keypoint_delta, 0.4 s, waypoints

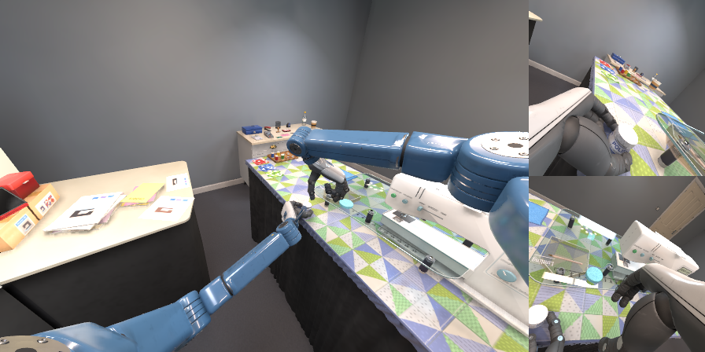R 253 440 613, 0 100 -2, 100 0 -1, 72, tips 22 20 177, 34 113 178, 9 113 178, -14 57 94, -31 55 84. L 224 624 751, 77 37 52, 56 1 -83, 24, tips 23 -35 176, 22 -99 178, 9 -61 100, -14 -57 89, -30 -56 81. Camera 637, 0 49 87, 100 0 0

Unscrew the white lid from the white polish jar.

R498500500495501500504501500t500500500i500500500m500500500r500500501l500500500 L489454463500500494521500472t500484496i502515496m500500492r500499493l500498494
